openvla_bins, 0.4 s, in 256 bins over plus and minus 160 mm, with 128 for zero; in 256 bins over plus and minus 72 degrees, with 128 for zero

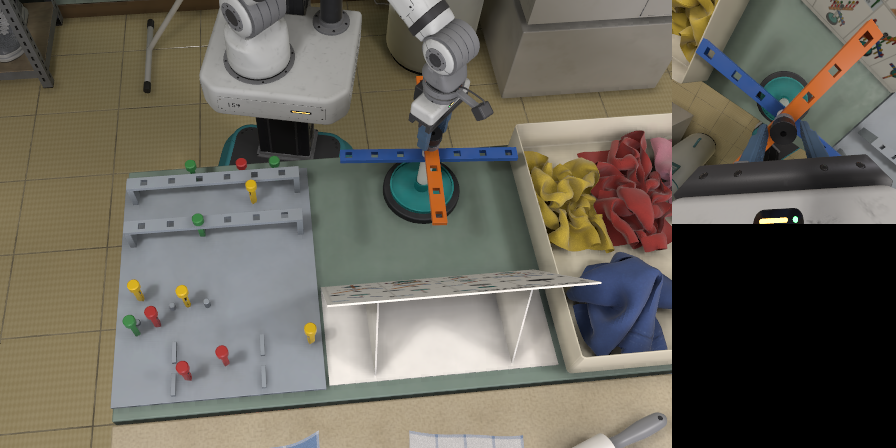R 179 -167 1269, -1 50 87, -66 65 -38, 46. Camera 1208, 1 -50 -87

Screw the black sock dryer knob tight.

128 128 128 128 87 58 106
